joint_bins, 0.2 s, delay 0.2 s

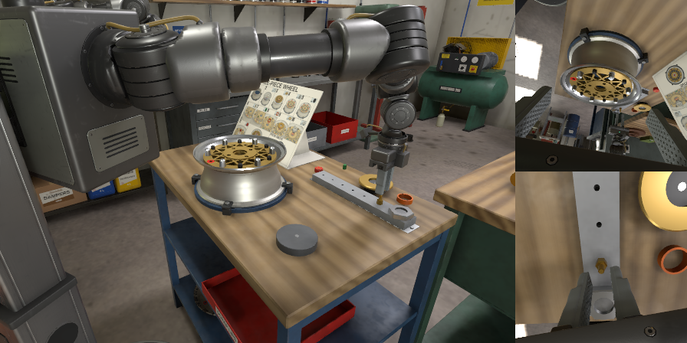R joints 101 58 -126 72 -67 14 -146, 513 -582 76, 0 0 -100, 94 -34 0, 22. L joints 105 32 -92 89 -66 41 51, 535 110 307, -21 -60 -77, 94 -33 0, 110. Torso joints 791. Base. Camera -295 -621 477, 80 42 -43, 46 -89 -1

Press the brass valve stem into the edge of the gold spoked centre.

122 128 129 127 133 127 129 52 128 128 128 128 128 128 128 255 128 128 128 128
